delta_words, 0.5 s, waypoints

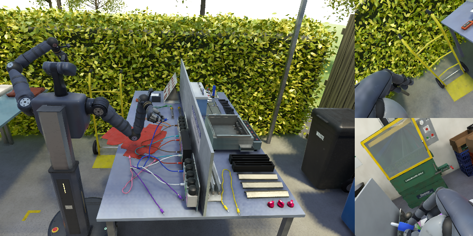R -64 660 1280, 86 41 -30, -33 0 -94, 0, tips 15 36 124, 16 57 126, 7 45 63, -10 43 55, -22 42 51. L -878 492 1836, 0 100 0, 6 0 -100, 96, tips 15 12 123, 21 -106 124, 4 -106 125, -13 -107 122, -28 -104 102. Base. Camera 1081, 2 45 89, 100 -4 0

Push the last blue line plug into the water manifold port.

R right 17 down 85 away 113 tipaway 2 ccw 10 tipleft 8 close 1t506533483i507467482m500500500r500500500l500500500 L right 0 tipaway 0 B500500500
